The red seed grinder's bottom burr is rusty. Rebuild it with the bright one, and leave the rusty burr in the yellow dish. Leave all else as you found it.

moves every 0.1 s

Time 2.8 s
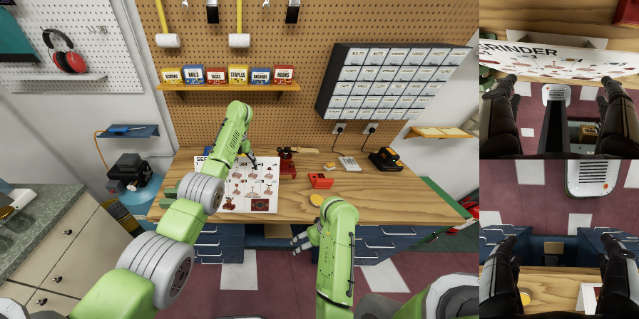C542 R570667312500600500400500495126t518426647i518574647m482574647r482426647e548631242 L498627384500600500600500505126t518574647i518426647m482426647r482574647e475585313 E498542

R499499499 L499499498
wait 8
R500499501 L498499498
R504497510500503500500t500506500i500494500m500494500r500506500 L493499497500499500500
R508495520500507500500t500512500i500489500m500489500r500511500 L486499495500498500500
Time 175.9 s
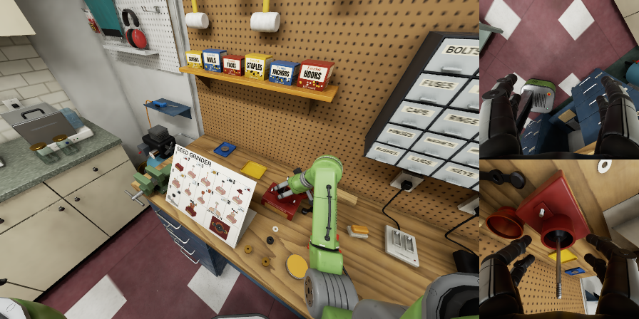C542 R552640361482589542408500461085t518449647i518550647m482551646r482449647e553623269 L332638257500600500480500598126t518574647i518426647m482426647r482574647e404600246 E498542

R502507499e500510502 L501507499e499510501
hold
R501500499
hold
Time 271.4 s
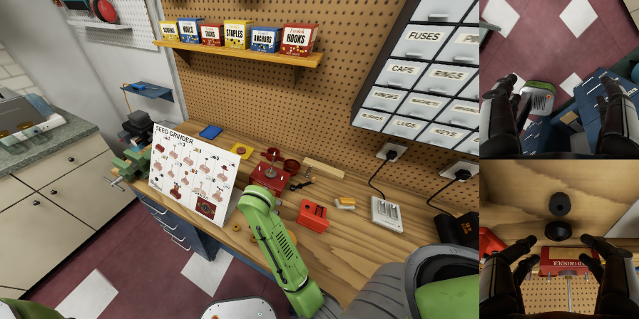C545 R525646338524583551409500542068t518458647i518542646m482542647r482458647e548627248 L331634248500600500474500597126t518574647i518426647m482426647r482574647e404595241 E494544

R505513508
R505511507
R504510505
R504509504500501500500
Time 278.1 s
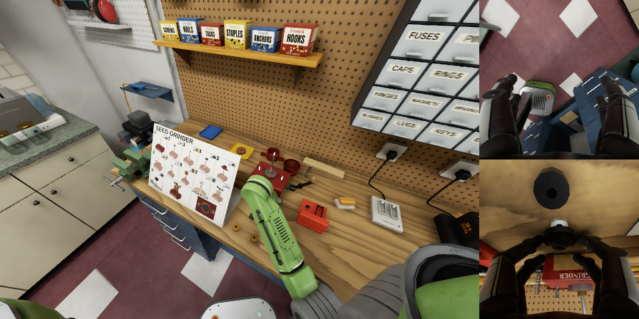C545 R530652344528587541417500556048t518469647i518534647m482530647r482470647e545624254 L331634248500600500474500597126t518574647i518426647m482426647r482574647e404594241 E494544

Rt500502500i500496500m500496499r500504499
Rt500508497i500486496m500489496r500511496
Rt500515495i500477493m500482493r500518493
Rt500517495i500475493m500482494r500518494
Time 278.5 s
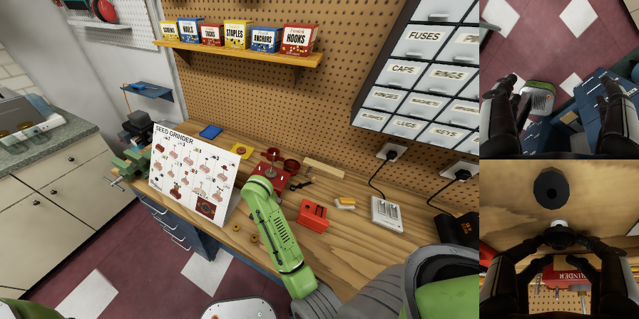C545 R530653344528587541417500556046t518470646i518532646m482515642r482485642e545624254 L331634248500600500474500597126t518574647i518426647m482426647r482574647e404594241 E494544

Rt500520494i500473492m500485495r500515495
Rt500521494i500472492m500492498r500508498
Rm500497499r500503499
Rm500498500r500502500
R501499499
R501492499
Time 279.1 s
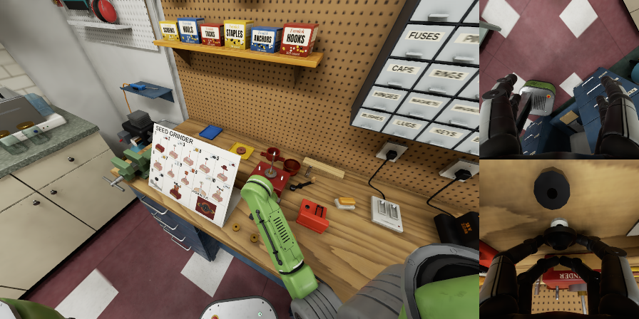C545 R530653344528587541417500556045t518471646i518532646m482507640r482493640e545624254 L331634248500600500474500597126t518574647i518426647m482426647r482574647e404594241 E494544

R501482500500499499500
R501470501501497499500t500517495i500474493m500500499r500500499
R501462502501493500500t500515496i500476494m500502501r500498501
R502458505501489500500t500517495i500473493m500499500r500501500
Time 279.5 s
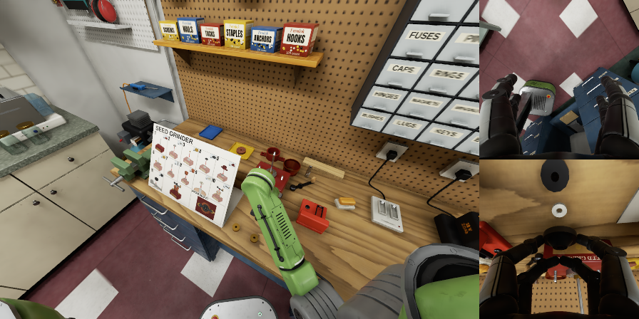C545 R530642345527586543415500552046t518471646i518533646m482508640r482493640e544621255 L331634248500600500474500597126t518574647i518426647m482426647r482574647e404594241 E494544

R503456509502486499500t500519495i500471492m500497499r500503499
R504456513503484498500
R504458515503483499500
R504460515502482499500t500520494
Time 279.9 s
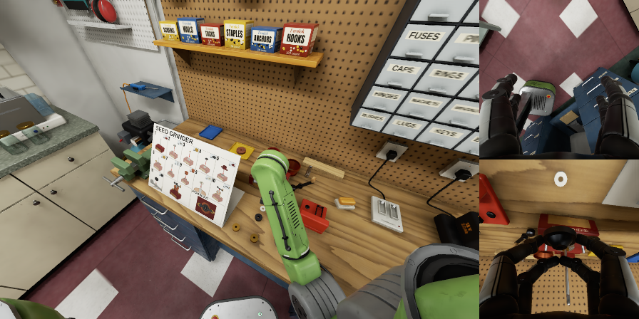C545 R530627349519584550406501535045t518471647i518532646m482507641r482493640e543616260 L331634248500600500474500597126t518574647i518426647m482426647r482574647e404594241 E494544

R505462516503481499500
R505463517503481499500
R505464519503481500500
R505464521503481500500
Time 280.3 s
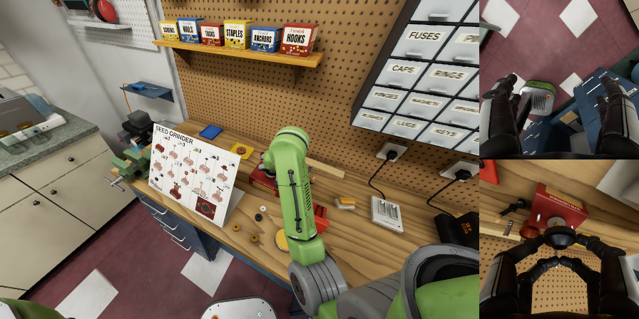C545 R531609358503582557400501505045t518471647i518532647m482507641r482493640e543610268 L331634248500600500474500597126t518574647i518426647m482426647r482574647e404594241 E494544

R506464522503481500500
R506466524503483500500
R506470524503485500500
R505480521502489500500
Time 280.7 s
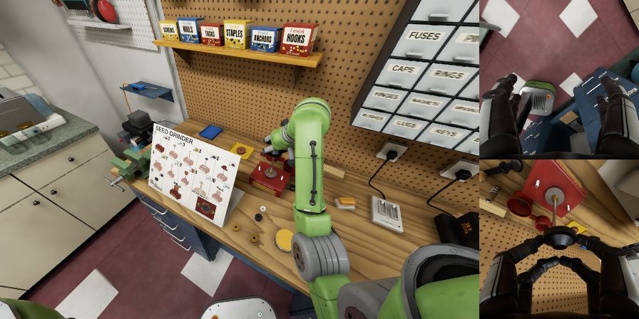C545 R533596368489580558402501480045t518471647i518532647m482507641r482493640e545602280 L331634248500600500474500597126t518574647i518426647m482426647r482574647e404594240 E494544

R504490517502492500500
R503503512501495500500
R503512508501496501500
R502516504501497501500
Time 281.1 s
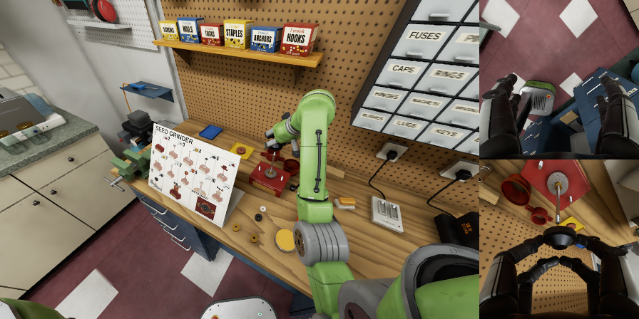C545 R534596374483580558404502471045t518471647i518532647m482507641r482493640e547601284 L331634248500600500474500597126t518574647i518426647m482426647r482574647e404594240 E494544

R502515501501498500500
R502510499501499500500
R501504499
hold
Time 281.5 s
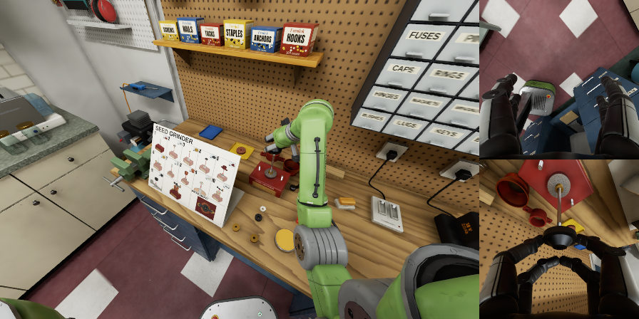C545 R534600375482579558405502469045t518471647i518532647m482507641r482493640e547605283 L331634248500600500474500597126t518574647i518426647m482426647r482574647e404594240 E494544

hold
R501499498
hold
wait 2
R503503498
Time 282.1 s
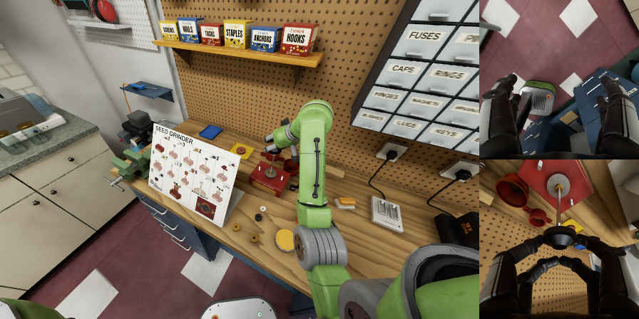C545 R533601375482579558405502469045t518471647i518532647m482507641r482493640e547605283 L331634248500600500474500597126t518574647i518426647m482426647r482574647e404594240 E494544

R503508498
R503513498
R502516498
R502522499
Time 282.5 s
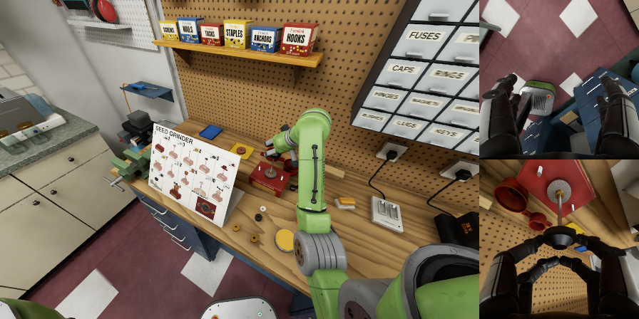C545 R534607375482579558405502469045t518471647i518532647m482507641r482493640e547608281 L331634248500600500474500597126t518574647i518426647m482426647r482574647e404594240 E494544

R501527499
R501529498
R501529498
R501529499
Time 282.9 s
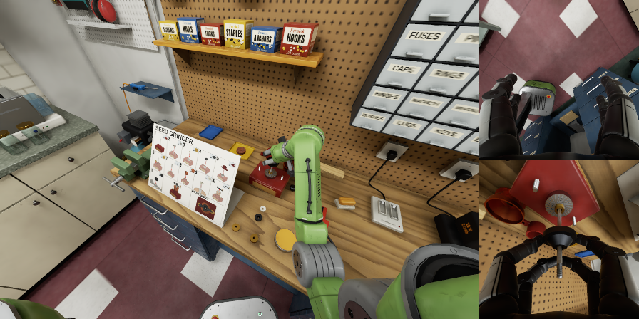C545 R534619375482579558405502469045t518471647i518532647m482507641r482493640e548615277 L331634248500600500474500597126t518574647i518426647m482426647r482574647e404594240 E494544

R502529499
R501528499
R501525499500501500500
R501519498
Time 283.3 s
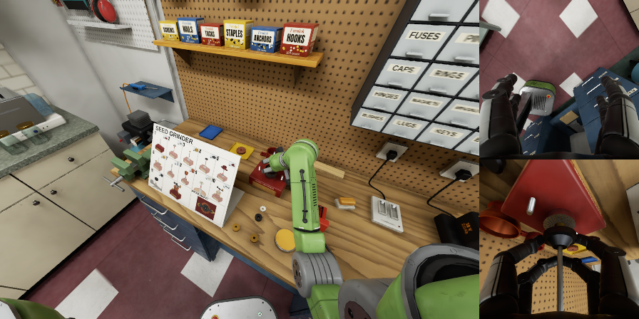C545 R534631375482579558405502469045t518471647i518532647m482507641r482493640e548621273 L331634248500600500474500597126t518574647i518426647m482426647r482574647e404594240 E494544

R501512498e500510498 Le500499500
R501505499
hold
hold
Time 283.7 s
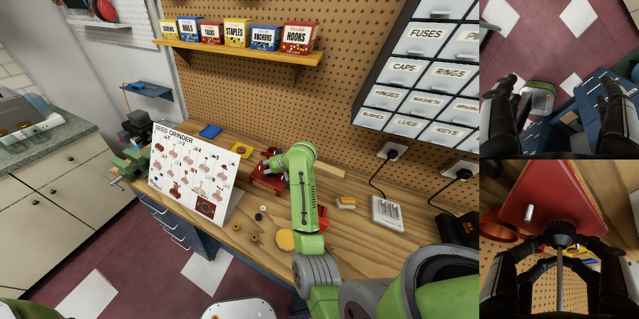C545 R534632375483579558405502469047t518470647i518533647m482507641r482493641e548623272 L331633248500600500474500597126t518574647i518426647m482426647r482574647e404593240 E494544

hold
Rt500515496i500478494m500498499r500502499
Rt500505499i500492499m500499500r500501500
Rt500499500i500501500m500501500r500499500
Rt500499500i500501500
Rt500499500i500502500m500502500r500498500
Rt500498500i500502500m500503500r500497500
R501500499t500495500i500505500m500509502r500491502
Rt500489500i500510500m500524505r500476505
Rt500489500i500511500m500528505r500472505
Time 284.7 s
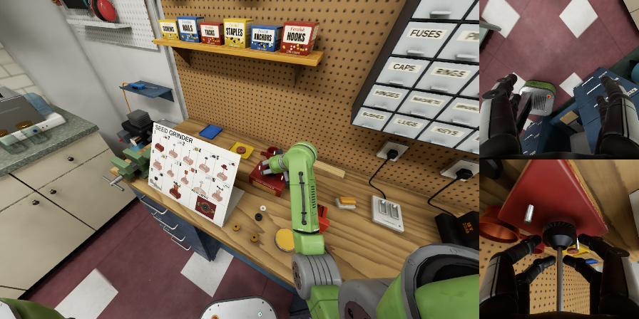C545 R534632375483579558405502469060t518463647i518539647m482518643r482482643e548623272 L331633248500600500474500597126t518574647i518426647m482426647r482574647e404593240 E494544

Rt500494500i500507500m500523503r500477503
Rt500499500i500501500m500513501r500487501
Ri500498500
Ri500496500
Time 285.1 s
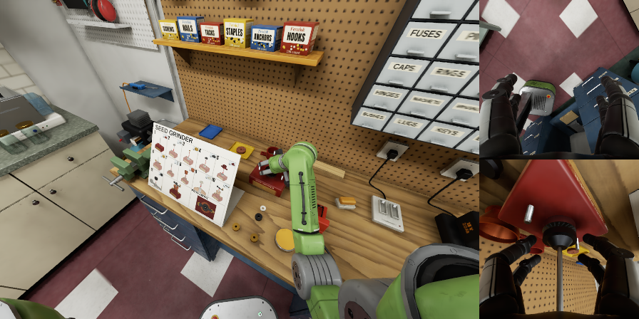C545 R534632375483579558405502469071t518457647i518544647m482541646r482460646e548623272 L331633248500600500474500597126t518574647i518426647m482426647r482574647e404593240 E494544

Ri500497500m500502500r500498500
hold
hold
R503492493t500495499i500505499m500506500r500494500e501492494
R505482486t500491499i500509499m500509500r500491500e501491493
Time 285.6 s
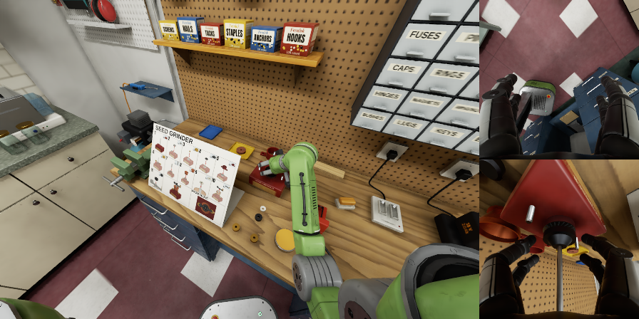C545 R535632373483579558405502469074t518455646i518544646m482545646r482455646e548623271 L331634248500600500474500597126t518574647i518426647m482426647r482574647e404594240 E494544

R507473480500499500500t500493500i500508500e502490494
R509469478
R512461479498498500500
R516457482497497500500e506480511
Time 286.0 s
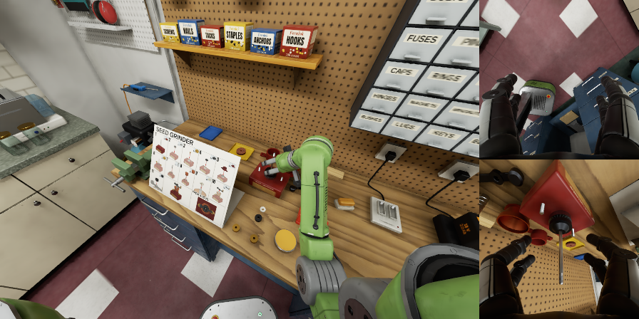C545 R538619365481580557405501467086t518449647i518551647m482550646r482450646e549619270 L331635248500600500474500597126t518574647i518426647m482426647r482574647e404595241 E494544

R519459492497496500500e508479521 Le500501500
R521465505497496499500
R523473519497496499500
R523481529497495499500
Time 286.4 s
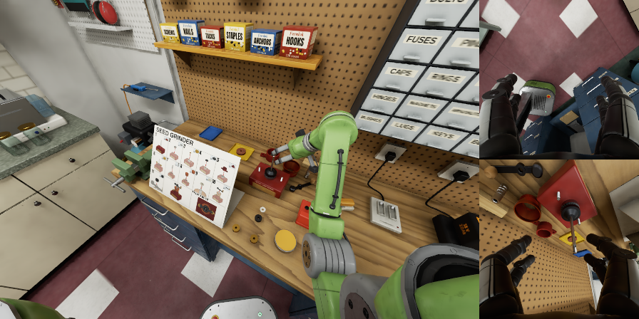C545 R547606369479582553408501462086t518449647i518551647m482550646r482450646e552610279 L331636248500600500474500597126t518574647i518426647m482426647r482574647e404595241 E494544

R522491538497495499500
R520502545497494499500
R515513548497494499500
R510522547498494498500
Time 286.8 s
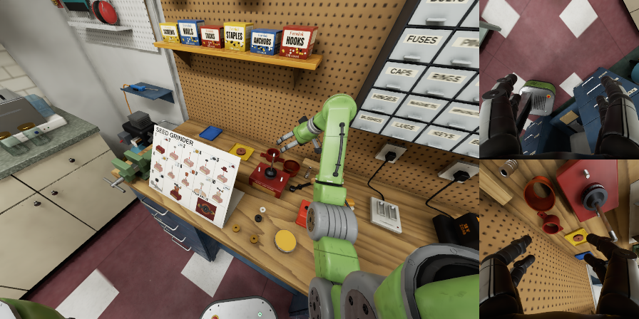C545 R553608387476586545412499453086t518449647i518551647m482550646r482450646e557601296 L331636248500600500474500597126t518574647i518426647m482426647r482574647e404595240 E494544

R505530543498495498500
R501536538498495498500
R496541534499495498500
R493544531499495498500
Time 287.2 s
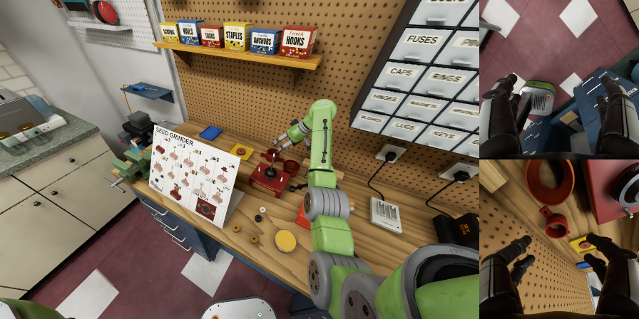C545 R552624403474588539416499446086t518449647i518551647m482550646r482450646e558600308 L331636248500600500474500597126t518574647i518426647m482426647r482574647e404595240 E494544

R491545527500496499500
R490544523500497499500
R491536516
R494524510501499499500
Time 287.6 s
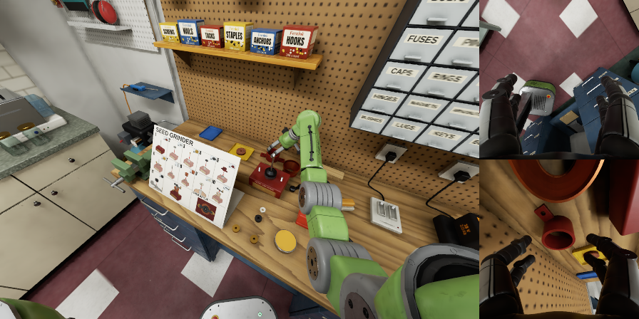C545 R549640411473589536418499443086t518449647i518551647m482550646r482450646e557602314 L331636247500600500474500597126t518574647i518426647m482426647r482574647e404595240 E494544

R497513504
R499506501
hold
hold
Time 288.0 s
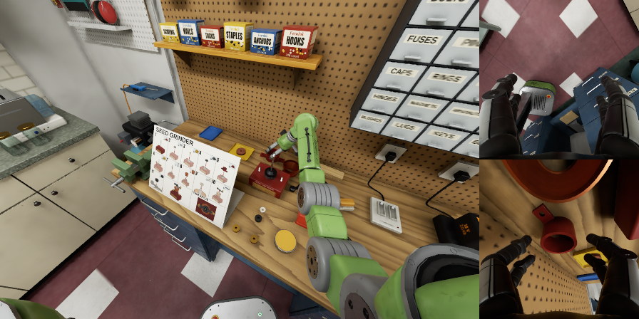C545 R548642413474589537418500442086t518449647i518551647m482550646r482450646e556603314 L331636248500600500474500597126t518574647i518426647m482426647r482574647e404595240 E494544

hold
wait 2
R498507502
R496514505500501500500
R496516506
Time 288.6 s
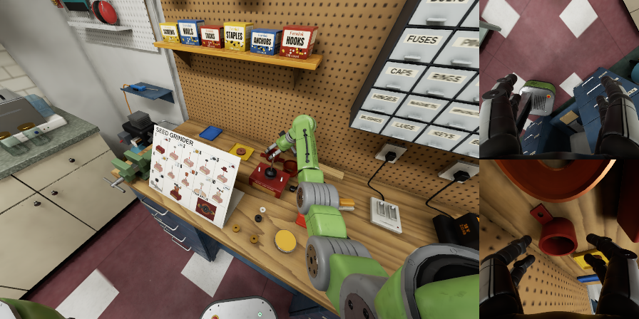C545 R547646414474589537418500443086t518449647i518551647m482550646r482450646e556603315 L331636248500600500474500597126t518574647i518426647m482426647r482574647e404595240 E494544

R497513506
R497512505
R497510503
R499506501
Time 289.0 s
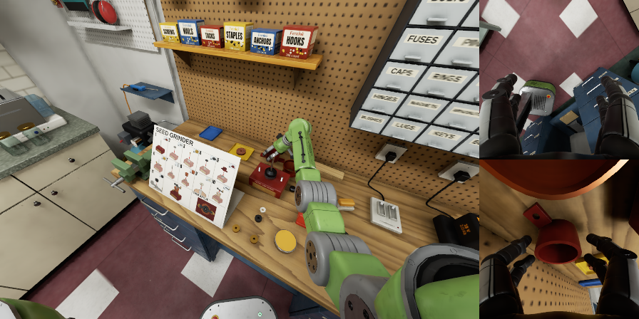C545 R545651416474589537418500443086t518449647i518551647m482550646r482450646e555603316 L331636247500600500474500597126t518574647i518426647m482426647r482574647e404595240 E494544

hold
hold
Rt500505500i500497500m500497500r500503500
Rt500511500i500492500m500491500r500509500
Rt500513500i500488500m500487500r500513500
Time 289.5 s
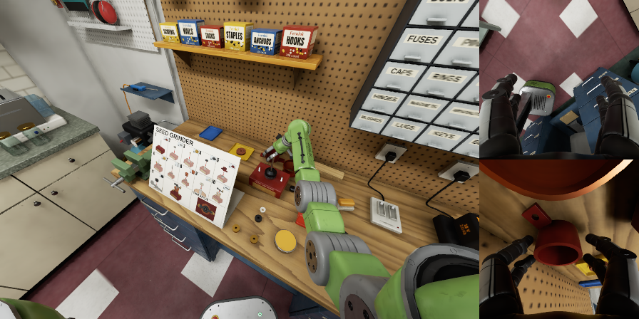C545 R545652416474589537418500443077t518455647i518548647m482547646r482453646e555603316 L331636248500600500474500597126t518574647i518426647m482426647r482574647e404595240 E494544

Rt500508500i500488500m500488500r500512500
Rt500493500i500495500m500495500r500505500
Rt500499500i500499500m500499500r500501500
Rt500508499i500490499m500489499r500511499
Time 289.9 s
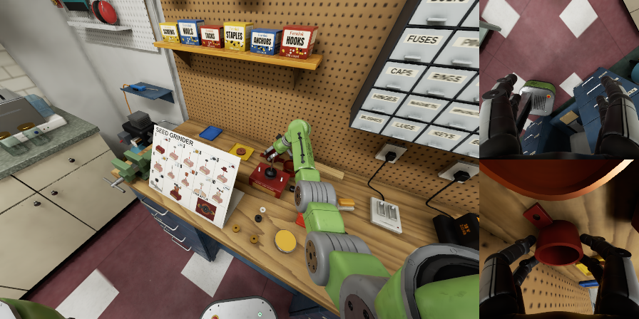C545 R545652416474589537418500443069t518456647i518540647m482540646r482460646e555603316 L331636248500600500474500597126t518574647i518426647m482426647r482574647e404595240 E494544

Rt500518497i500479496m500479496r500521496
Rt500520496i500473494m500473494r500528494
Rt500518497
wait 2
R501487499
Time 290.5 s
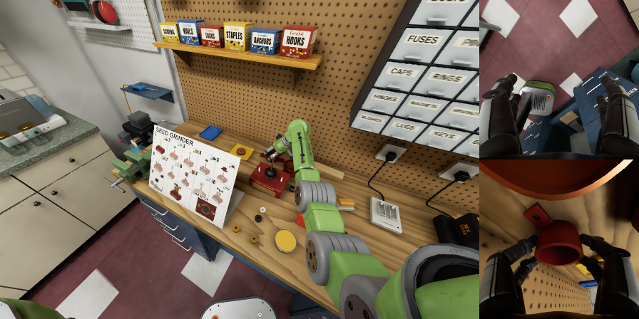C545 R545652416474589537418500443061t519461646i518538646m482537646r482462646e555603316 L331636247500600500474500597126t518574647i518426647m482426647r482574647e404595240 E494544

R501473498
R500456496501501500500
R499447491500502500500
R497442485500502500500
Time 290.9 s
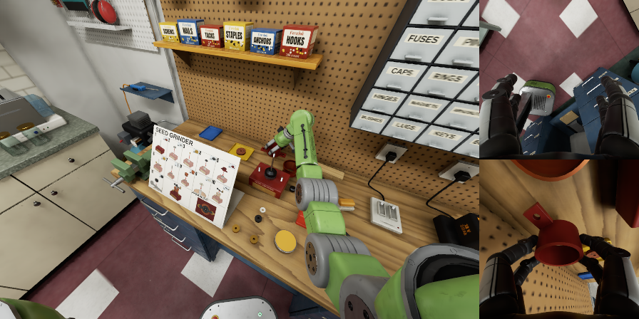C545 R545637415475589538417500444061t519461646i518538646m482537646r482462646e554599316 L331636247500600500474500597126t518574647i518426647m482426647r482574647e404595239 E494544

R495443479500503500500
R494447473500503500500
R493450469500503501500
R492454465499503501500
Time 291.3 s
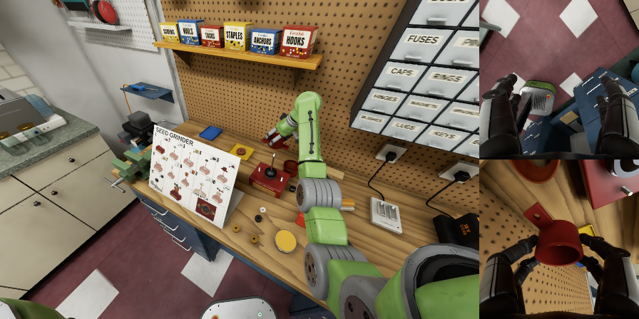C545 R542616405477589540414501448061t519462646i518538646m482537646r482462646e553595311 L331636247500600500474500597126t518574647i518426647m482426647r482574647e404595240 E494544

R491457461499503500500
R491461457499503500500
R490465454499503501500
R489470453499503501500
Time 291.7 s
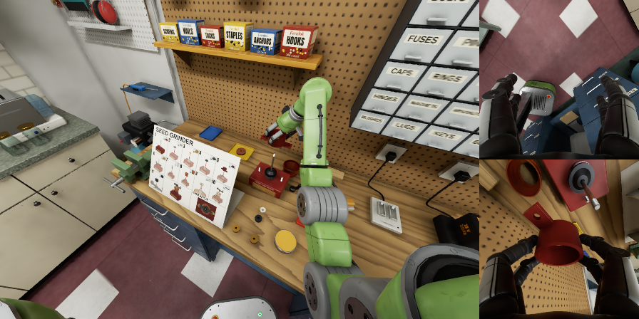C545 R539602390479589541412501452061t519462646i518538646m482537646r482462646e550591301 L331636247500600500474500597126t518574647i518426647m482426647r482574647e404595240 E494544

R490477454499502500500e493497474
R492490463e495502478
R495503474498501500500
R497516486
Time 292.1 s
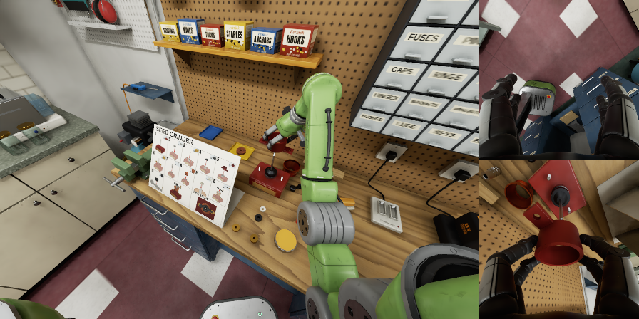C545 R535595373480589541411501455061t519462646i518538646m482537646r482462646e548591291 L331635248500600500474500597126t518574647i518426647m482426647r482574647e404595240 E494544

R499525494
R501531498
R501533498
R501533498
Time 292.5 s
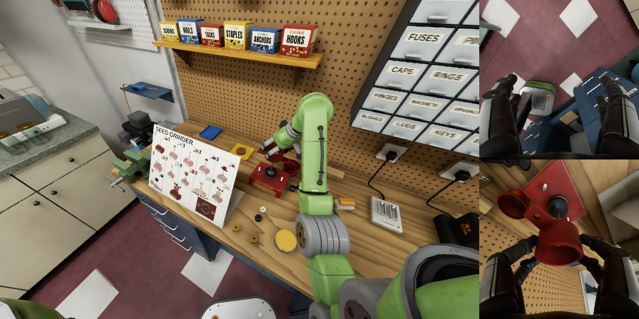C545 R534607372480589540410500455061t519462646i518538646m482537646r482462646e548600287 L331635248500600500474500597126t518574647i518426647m482426647r482574647e404595240 E494544

R501532498
R501532498
R502532498
R501527498
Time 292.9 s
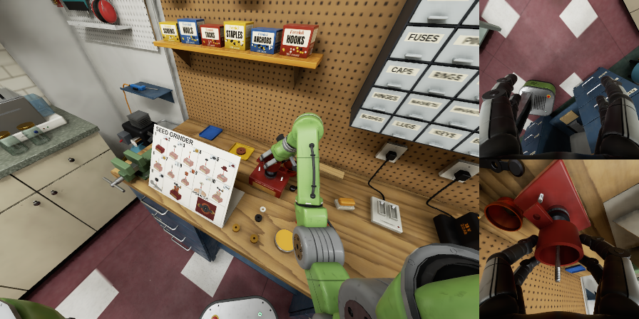C545 R534620372480589540411500455061t519462646i518538646m482537646r482462646e548610284 L331635248500600500474500597126t518574647i518426647m482426647r482574647e404595240 E494544

R501520498
R501510499
hold
hold
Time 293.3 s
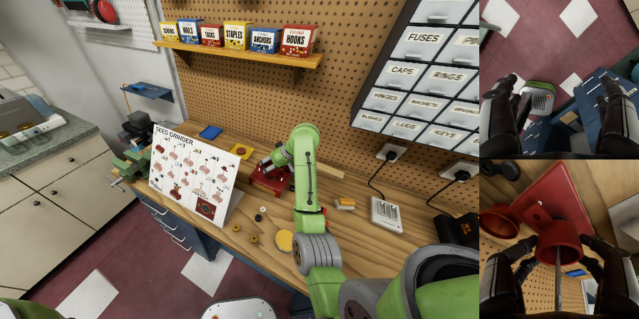C545 R534627372480589540411500455061t519462646i518538646m482537646r482462646e548614282 L331635248500600500474500597126t518574647i518426647m482426647r482574647e404595240 E494544

R501499498
hold
hold
hold
R502501499
